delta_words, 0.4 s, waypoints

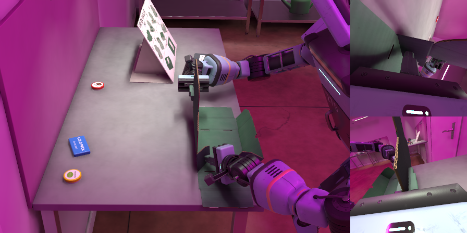R 78 737 1280, -1 0 -100, -100 0 1, 3. L 122 850 1078, -43 44 79, -19 -90 40, 0. Base. Camera 888, 1 54 84, 100 -2 0

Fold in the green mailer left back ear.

R right 1 down 7 near 1 tipaway 0 close 3 L left 22 away 21 tipaway 1 ccw 3 open 1 B500500500
